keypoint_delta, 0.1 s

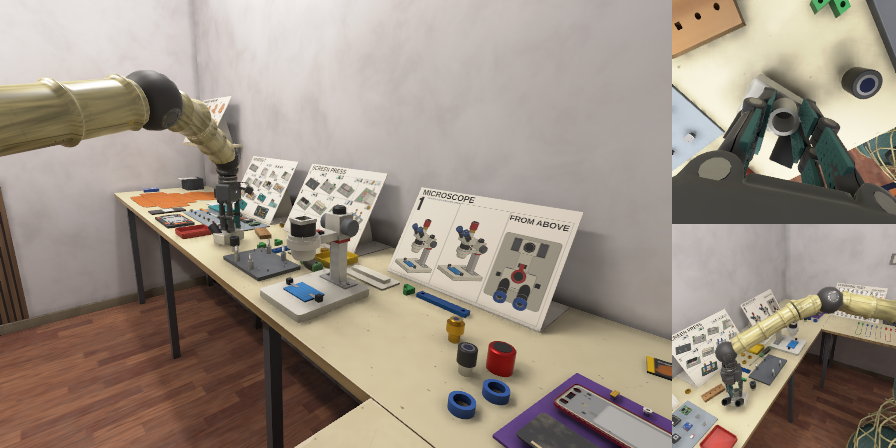R -368 322 1213, -1 100 1, -24 1 -97, 30. Base. Camera 393, 0 25 97, 100 -2 0

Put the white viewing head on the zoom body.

R500496500498500488504500511 B500500500
